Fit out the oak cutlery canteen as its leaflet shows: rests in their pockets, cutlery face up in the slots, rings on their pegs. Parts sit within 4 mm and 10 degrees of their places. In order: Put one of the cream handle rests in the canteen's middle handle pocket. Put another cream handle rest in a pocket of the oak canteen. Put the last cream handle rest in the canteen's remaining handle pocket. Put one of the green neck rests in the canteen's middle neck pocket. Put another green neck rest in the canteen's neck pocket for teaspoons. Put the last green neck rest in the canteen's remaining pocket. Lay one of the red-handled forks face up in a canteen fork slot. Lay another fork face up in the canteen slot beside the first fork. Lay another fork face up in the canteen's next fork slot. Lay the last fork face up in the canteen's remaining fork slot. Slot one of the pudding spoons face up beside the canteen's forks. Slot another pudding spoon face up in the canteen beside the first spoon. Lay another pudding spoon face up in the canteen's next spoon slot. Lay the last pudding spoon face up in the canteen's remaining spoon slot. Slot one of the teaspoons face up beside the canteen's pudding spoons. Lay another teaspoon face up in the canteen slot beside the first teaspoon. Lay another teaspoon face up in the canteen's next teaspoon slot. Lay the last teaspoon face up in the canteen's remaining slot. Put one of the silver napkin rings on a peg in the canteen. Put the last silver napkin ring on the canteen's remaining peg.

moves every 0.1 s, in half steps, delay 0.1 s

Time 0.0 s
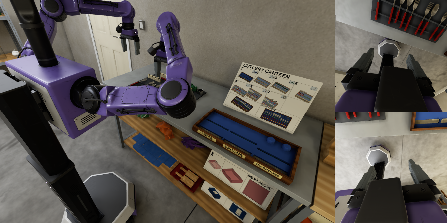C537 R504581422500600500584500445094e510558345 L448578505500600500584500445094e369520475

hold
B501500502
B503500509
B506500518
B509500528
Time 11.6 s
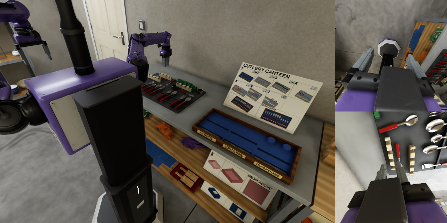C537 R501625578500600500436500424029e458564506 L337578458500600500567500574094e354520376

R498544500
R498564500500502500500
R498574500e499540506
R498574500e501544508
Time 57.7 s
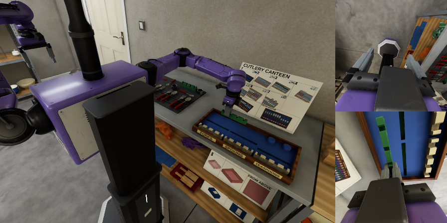C537 R591635426508600506434510425011e524576483 L348578448500600500567500574094e365520366

R547514390
R537520416500500496500
R524524445
R513520472
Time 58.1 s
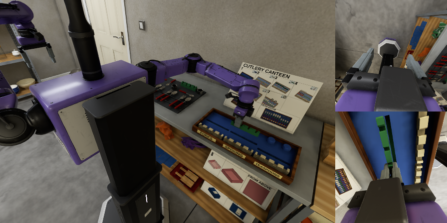C537 R598638408509599507434511425011e538578469 L348578448500600500567500574094e365520366

hold
R502504498500500500500
hold
hold
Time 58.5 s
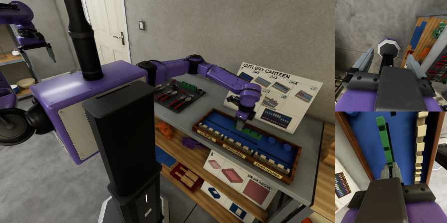C537 R599640406510599506434511425011e540579466 L348578448500600500567500574094e365520366

hold
R500514502
R498528502
R498538502
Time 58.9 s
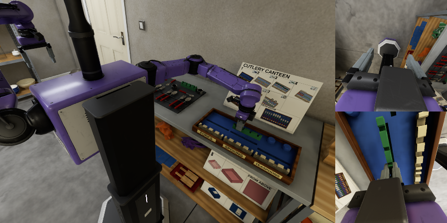C537 R599641406510599507434511425011e540579466 L348578448500600500567500574094e365520366

R500538500
R502530500
R500522500
R498512500
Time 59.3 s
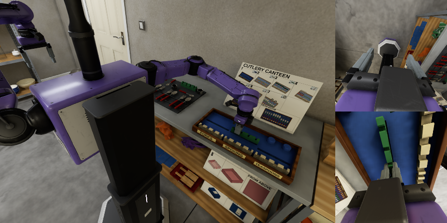C537 R600647406509599507434511425011e540580465 L348578448500600500567500574094e365520366

R496506498
R494504499
R494504499
R498504500498500504500
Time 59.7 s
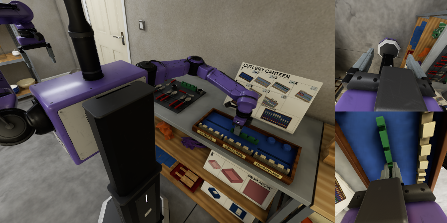C537 R599648406510599507434511425011e540581465 L348578448500600500567500574094e365520366

R500506500495500509500
R502508500491500513500
R504508500489500513500
hold
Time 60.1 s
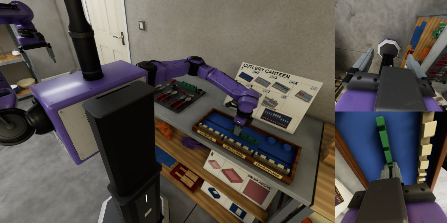C537 R599649406506600504434507425011e540581465 L348578448500600500567500574094e365520366

hold
hold
R502500500500500500500
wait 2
R500502500500500500510
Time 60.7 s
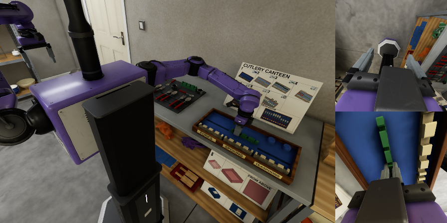C537 R599650406502600501434502425011e541581465 L348578448500600500567500574094e365520366

R500502500500500500509
hold
hold
R500498500
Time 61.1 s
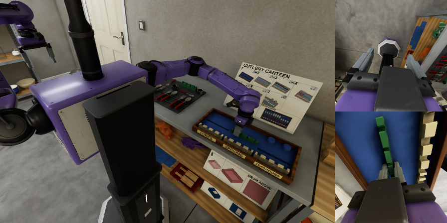C537 R599650406502600501434502425020e541581465 L348578448500600500567500574094e365520366

R500492500
R500486500
R500474500
R498462502
R494440515
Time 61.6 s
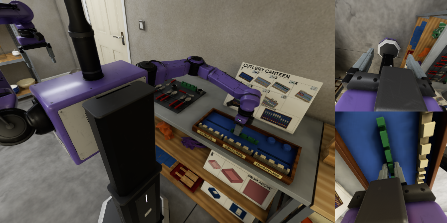C537 R599648406502600501434501425020e540580465 L348578448500600500567500574094e365520366

R484426534
R469428568500500502500
R454446599
R445470621
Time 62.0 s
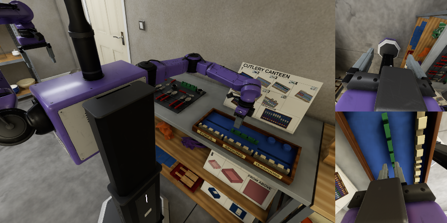C537 R597637411502600500434502425020e537578470 L348578448500600500567500574094e365520366

R439488629
R440498631e398484577
R440500631e395482570
R440500631e392480560
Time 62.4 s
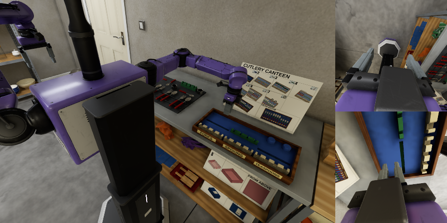C537 R588633432502600500434501425020e522576485 L348578448500600500567500574094e365520366

R439500629
R440502631
R440500631
R440500631e398484523
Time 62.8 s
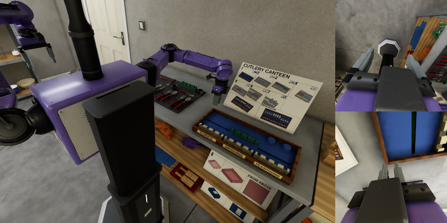C537 R577633454501600500434501425020e503573494 L348578448500600500567500574094e365520366

R440500631e401488517
R439500629e409488510
R439500629500498502500e416488505
R441500629e424486500
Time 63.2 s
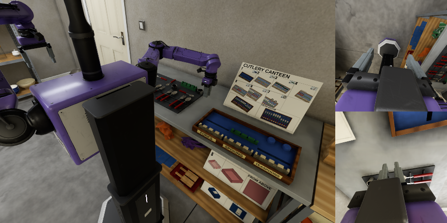C537 R567633477501600500434501425020e485571498 L348578448500600500567500574094e365520366

R442500631e433490497
R442500631e439488494
R441500629e447490494
R441500629e459494494
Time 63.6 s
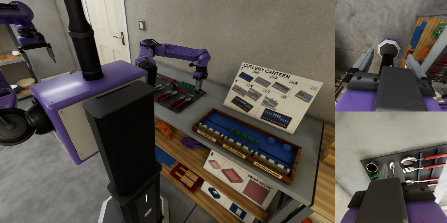C537 R557633500501600500434500425020e473569498 L348578448500600500567500574094e365520366

R441500629e471492495
R441500629e479496496
R441502629e488498497
R439510629e498504500
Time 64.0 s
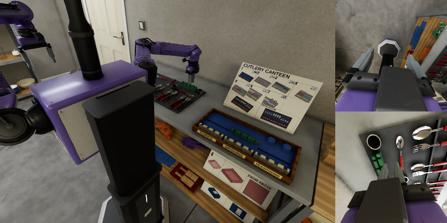C537 R547633522500600500434500425020e467568497 L348578448500600500567500574094e365520366

R441518627e508510503
R449532610e515518504
R461542589e519528506
R476546555
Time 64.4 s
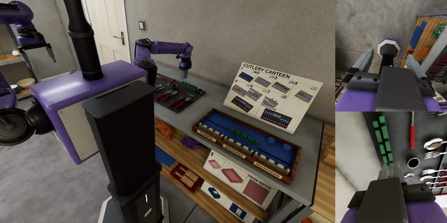C537 R537636544500600500434500425020e468569497 L348578448500600500567500574094e365520366

R489538529
R497524510
hold
hold
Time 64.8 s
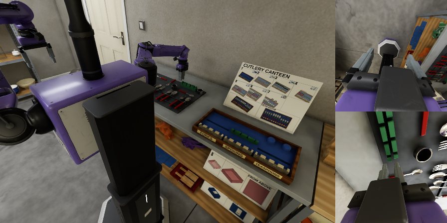C537 R533643551500600500434500425020e470573498 L348578448500600500567500574094e365520366

hold
hold
R502506502500502500500
R502516502
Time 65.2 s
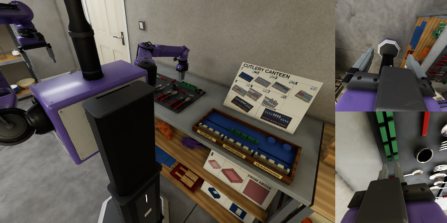C537 R533643551500600500434500425020e470573498 L348578448500600500567500574094e365520366

R502526502500504500500
R502532502500502500500
R500528500
R502520500
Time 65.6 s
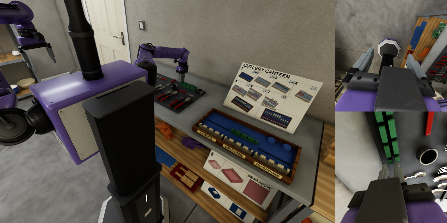C537 R534647552500600500433500426020e471575498 L348578448500600500567500574094e365520366

R504510496
R509504491
R513500487
R513500487
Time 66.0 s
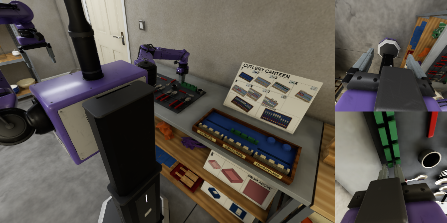C537 R535650551500600500433500426020e472576498 L348578448500600500567500574094e365520366

R513500487
R513500489e502508502
hold
R506498495
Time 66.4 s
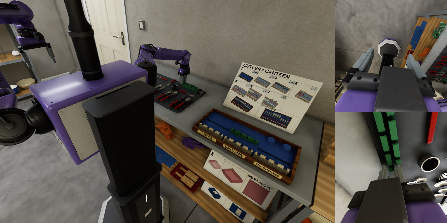C537 R537650549500600500433500426020e472576498 L348578448500600500567500574094e365520366

hold
hold
hold
R500500500500500500480
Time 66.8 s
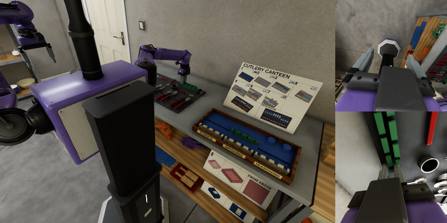C537 R537649548500600500433500426020e472577498 L348578448500600500567500574094e365520366

hold
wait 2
R500498500
R500490500
R500478500
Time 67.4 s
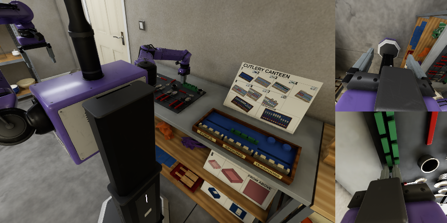C537 R537649549500600500433500426011e472577498 L348578448500600500567500574094e365520366

R500460498
R501444494
R511434473
R524436447e485468496
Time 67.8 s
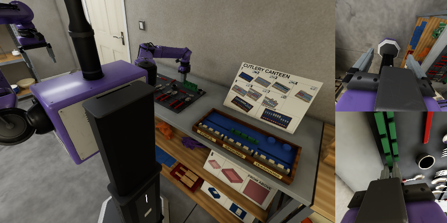C537 R537644548500600500433500426011e472573498 L348578448500600500567500574094e365520366

R541454415500500498500e481482496
R553472392e483490496
R557488379500500498500e494496499
R561496375e508500501
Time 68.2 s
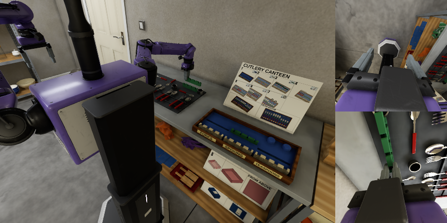C537 R543635536501600501433502426011e469569497 L348578448500600500567500574094e365520366

R561500373500500498500e514506502
R563500371500500498500e525506503
R561500373502500498500e535508504
R561500373e547510505
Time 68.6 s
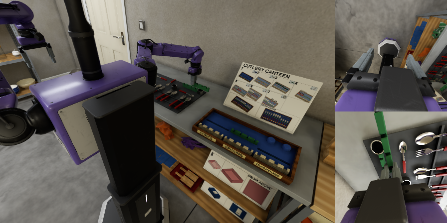C537 R552635518502600502433503426011e471569497 L348578448500600500567500574094e365520366

R561500375500500498500
R563500373500500498500
R561500373e570508498
R561498373502500498500e576512496
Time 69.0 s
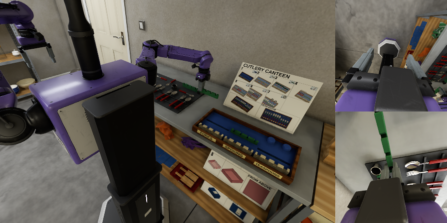C537 R564635493503600503433504426011e480570498 L348578448500600500567500574094e365520366

R561498373e584514491
R563498375502500496500e587514487
R561500375
R561500375
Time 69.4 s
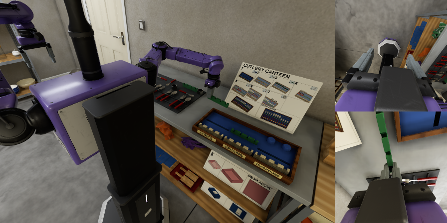C537 R575635471504600504433505426011e494572497 L348578448500600500567500574094e365520366

R561500373500500498500
R561500373502500496500
R561500373
R561498375
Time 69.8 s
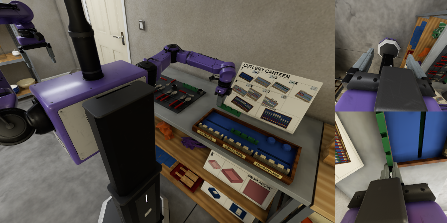C537 R584635452505600504434506426011e512574491 L348578448500600500567500574094e365520366

R561498375
R561498375500500498500
R563500375502500496500
R561500373
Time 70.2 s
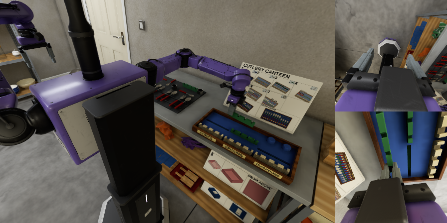C537 R595635431506600505434508425011e529576479 L348578448500600500567500574094e365520366

R561500373502500496500
R561500375502500496500
R563502375
R561506377502500496500
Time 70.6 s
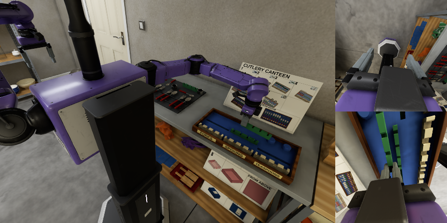C537 R607635406507600506434509425011e543579461 L348578448500600500567500574094e365520366

R556512387
R546518405
R533520434500500496500
R522522461
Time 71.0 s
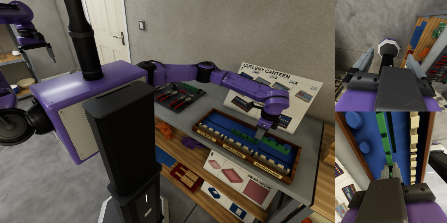C537 R616637386508599507434510425011e551580440 L348578448500600500567500574094e365520366

hold
R506508497
hold
hold
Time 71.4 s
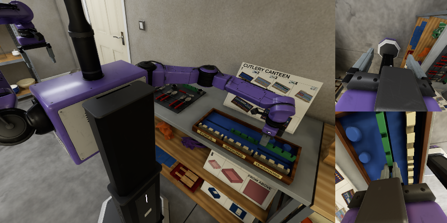C537 R619639381509599507435511425011e552581433 L348578448500600500567500574094e365520366

R500500500
R500502500
R500514500
R502528502
R502538500e499522494
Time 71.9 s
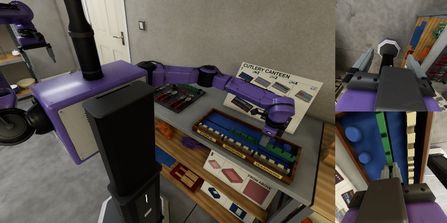C537 R619641381509599507434511425011e552581433 L348578448500600500567500574094e365520366

R502538500
R500530498
R500522500
R498514500
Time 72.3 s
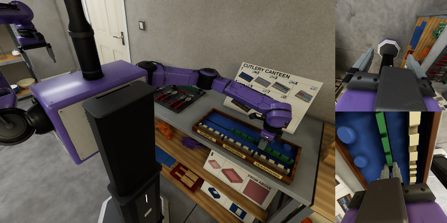C537 R619646381510599506435511425011e552584433 L348578448500600500567500574094e365520366

R496512500
hold
R494506499
R496508500501502506500
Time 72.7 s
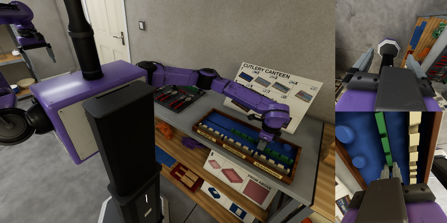C537 R619648381510599506435511425011e551585434 L348578448500600500567500574094e365520366

R498510500497502510500
R502508500491500513500
R502506500489500513500
R502506500493500511500
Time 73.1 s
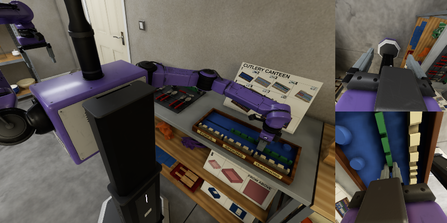C537 R619649381505600503434506425011e551585432 L348578448500600500567500574094e365520366

hold
R500504500500500504500
hold
hold
R500500500500500500500
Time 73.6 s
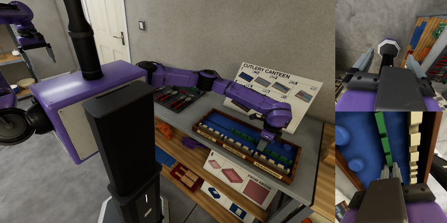C537 R619649381502600500434501425011e551586431 L348578448500600500567500574094e365520366

hold
hold
hold
R502500500500500500513
hold
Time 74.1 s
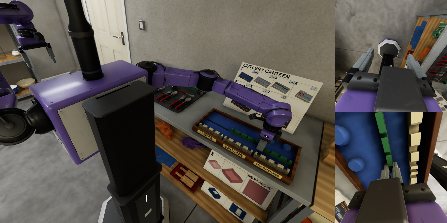C537 R619649381502600500434501425011e551586432 L348578448500600500567500574094e365520366

hold
hold
hold
R498496500502500502500
R498490500
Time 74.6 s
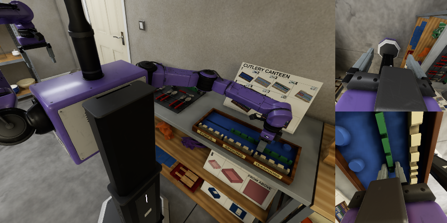C537 R619650381502600500434501425024e551586431 L348578448500600500567500574094e365520366

R500480500502500502500
R500468500
R495448511
R487428528
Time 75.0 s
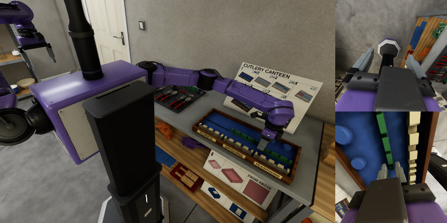C537 R619646381501600501434501425024e552584431 L348578448500600500567500574094e365520366

R472428559
R457440589e478482609
R448466612
R443482623500502502500
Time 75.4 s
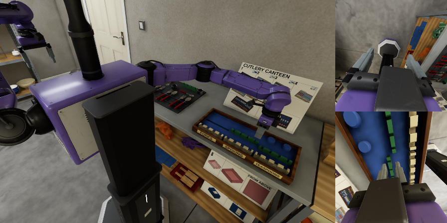C537 R614634391502600501434502425024e550579443 L348578448500600500567500574094e365520366

R441494627
R441500627
R439502627
R439502625
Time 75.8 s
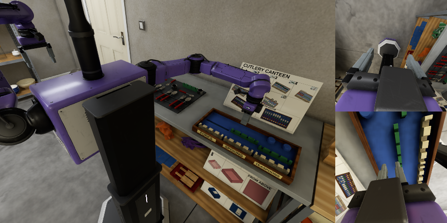C537 R605633413502600501433502426024e541578464 L348578448500600500567500574094e365520366

R441500625
R441500625
R441500627
R441500627
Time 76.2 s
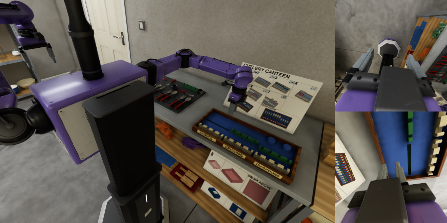C537 R596633432502600501433502426024e527576481 L348578448500600500567500574094e365520366

R441500627500500502500
R441500625
R441500625
R441500625
